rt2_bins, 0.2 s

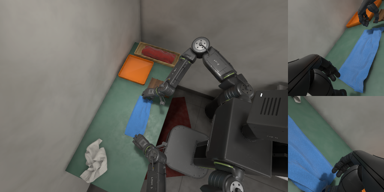R 499 -144 857, 6 1 -100, 98 17 6, 27, tips 13 20 104, 18 59 105, 3 59 105, -11 59 102, -24 61 92. L 433 135 907, 13 -6 -99, -90 42 -14, 26, tips 13 -20 104, 17 -59 106, 3 -59 105, -11 -60 102, -23 -61 91. Base. Camera 383 213 1783, 15 -36 -92, -93 -36 -1

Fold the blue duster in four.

0 132 132 115 127 135 120 171 128 128 128 128 128 128 128 128 128 128 128 128 128 128 128 128 128 128 128 128 128 172 128 128 128 128 128 128 128 128 128 128 128 128 128 128 128 128 128 128
